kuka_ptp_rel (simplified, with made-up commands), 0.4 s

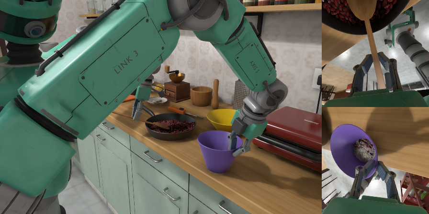R joints 132 -11 12 83 25 -50 -12, 550 -50 95, -8 34 -94, 21 -92 -35, 7. L joints 123 59 53 125 -67 -84 55, 344 330 90, -28 2 -96, -4 -100 -1, 16. Torso joints 293. Base. Camera 140 -589 469, 30 89 -34, 94 -33 -2

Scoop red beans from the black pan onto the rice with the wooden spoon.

R: PTP_REL {A1 -0.06, A2 0.03, A3 -0.01, A4 -0.01, A5 0.00, A6 0.03, A7 -0.04}
R: GRIP(0.0)
L: PTP_REL {A1 -3.24, A2 -1.78, A3 -0.34, A4 -2.69, A5 -10.52, A6 8.00, A7 0.87}
L: GRIP(0.0)
